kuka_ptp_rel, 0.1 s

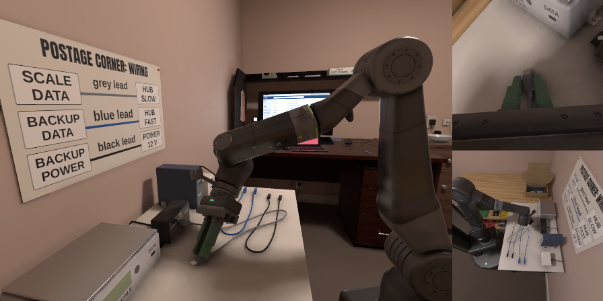R joints 17 23 86 46 61 -62, 559 -49 22, 43 53 -73, 51 -81 -29, 18. Torso joints 180. Camera 551 382 334, -11 -97 -21, -99 12 -2

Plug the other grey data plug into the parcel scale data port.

PTP_REL {A1 -1.58, A2 -1.12, A3 1.42, A4 -1.99, A5 -3.77, A6 0.00}
